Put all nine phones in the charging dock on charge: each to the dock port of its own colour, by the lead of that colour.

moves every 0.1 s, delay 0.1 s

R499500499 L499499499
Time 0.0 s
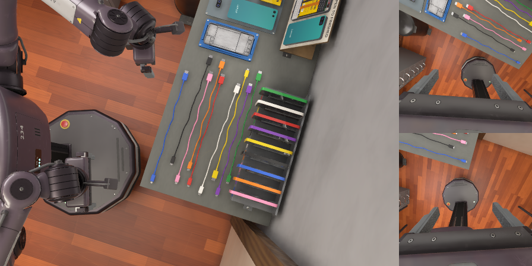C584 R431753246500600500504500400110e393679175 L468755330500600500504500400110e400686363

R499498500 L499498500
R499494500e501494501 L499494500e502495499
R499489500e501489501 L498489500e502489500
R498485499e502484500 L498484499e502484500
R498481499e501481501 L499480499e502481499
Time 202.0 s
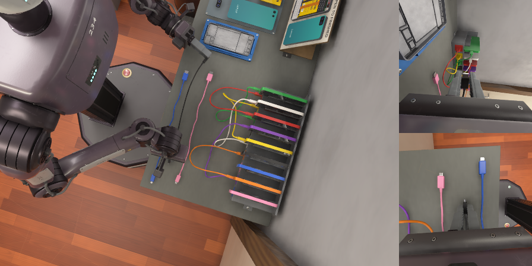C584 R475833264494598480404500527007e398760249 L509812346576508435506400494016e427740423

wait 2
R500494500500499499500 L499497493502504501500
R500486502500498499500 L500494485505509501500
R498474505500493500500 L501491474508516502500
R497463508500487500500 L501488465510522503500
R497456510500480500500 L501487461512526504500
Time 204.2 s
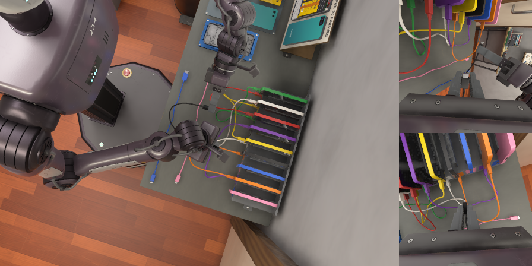C584 R514802271530595494456508411007e410763256 L510795299475558422482419445016e487739413

R517516497498492506500
R514517496499496502500
R510512497
R506505498
R503502498
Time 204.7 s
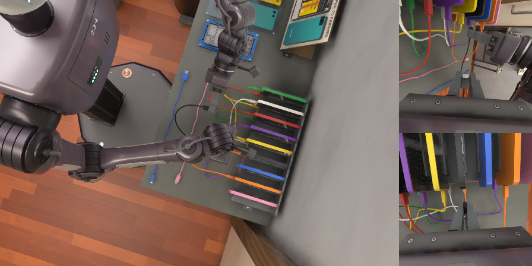C584 R524810270520598494470500405007e424763259 L510795298475558422482418445016e487739413

hold
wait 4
L498499499
R498499499
hold
hold
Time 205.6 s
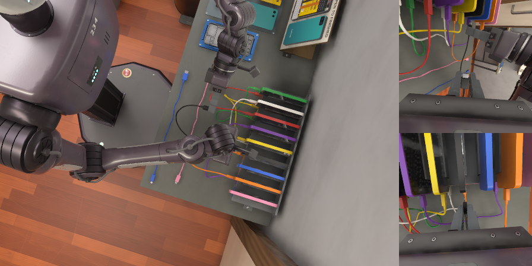C584 R525811270520598494469500405007e424762259 L510795298475558422482418445016e487739413

hold
R501499499500500501500
R504499498
R508499498500500501500
R510500497
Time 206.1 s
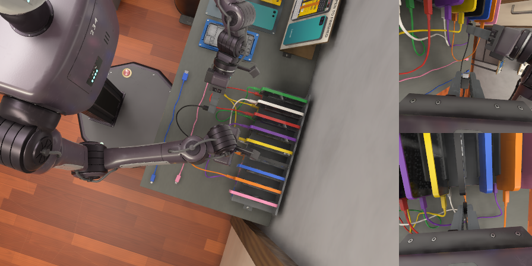C584 R526811269519598494469500405007e426762260 L510795298475558422482418445016e487739413

R513499495
R513499495
R515498494
R517499493 L502501498
R514499494 L503501497500500501500
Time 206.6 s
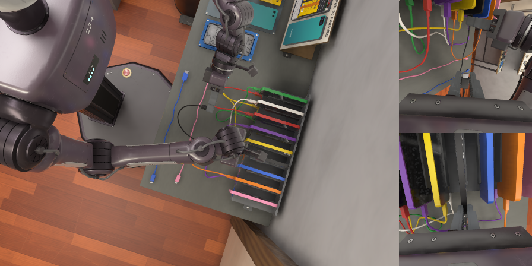C584 R530811268516599494470499405007e432761261 L509794299475558422482418445016e487739413

hold
hold
R512499495
R508499496
R504498498 L502501499
R502498498
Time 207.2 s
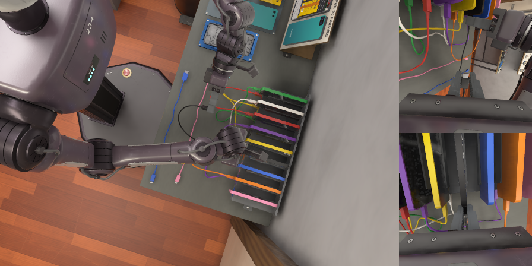C584 R530811268516599494470499405007e433761261 L509795298475558422482418445016e487739412

R500498499
hold
R500498499500500498500
hold
hold
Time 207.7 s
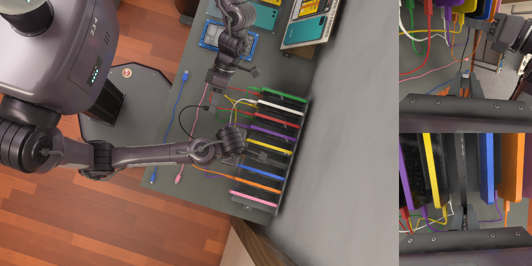C584 R530811268517598494470500405007e431761261 L510795298475558422482418445016e487739413

R500498499500500499510
hold
hold
hold
hold
R497495500
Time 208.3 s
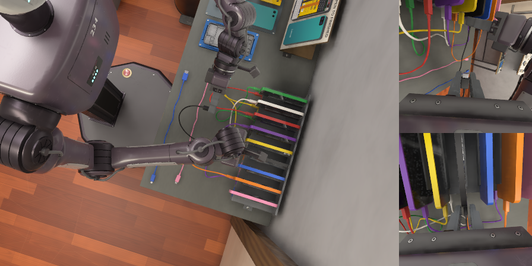C584 R530811268518598494470500405017e431761261 L510795298475558422482418445016e487739413

R495488501500501499506
R489478504501502496500 L499499499
R482471506501503493500
R471473510502507486500
R463478516503510480500
